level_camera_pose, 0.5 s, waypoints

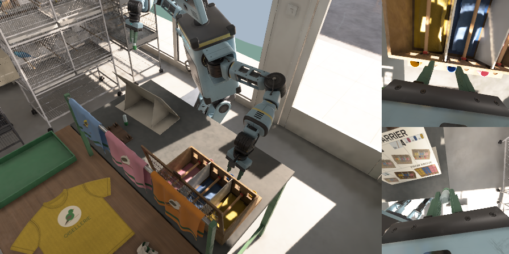R -369 879 1636, -16 96 -21, -79 0 62, 21. L 210 1085 748, -11 99 -10, -67 0 74, 52. Base. Camera 1242, 0 72 70, 100 0 0
R408720659484596479421500562021 L553771437489599490433500574052 B500500500

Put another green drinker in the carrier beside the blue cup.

R408720659484596479421500562017 L508768458484598492448499585049
